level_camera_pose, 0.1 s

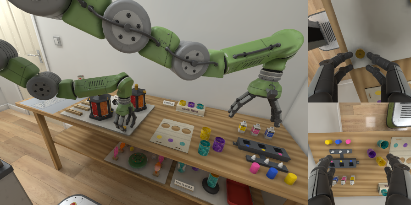R 390 267 453, 0 100 0, -93 0 37, 126, tips 18 -74 147, 18 74 147, -18 74 147, -18 -74 147. L -134 459 621, 0 100 0, 60 0 80, 32, tips 19 24 147, 18 -24 146, -18 -24 147, -18 24 146. Base. Camera 499, 2 44 90, 100 -4 0
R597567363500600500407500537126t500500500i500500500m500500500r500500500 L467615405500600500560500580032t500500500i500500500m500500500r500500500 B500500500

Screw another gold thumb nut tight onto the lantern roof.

R598567363500600500407500537126 L467618405500600501560499580020t500495500i500508500m500505500r500494500
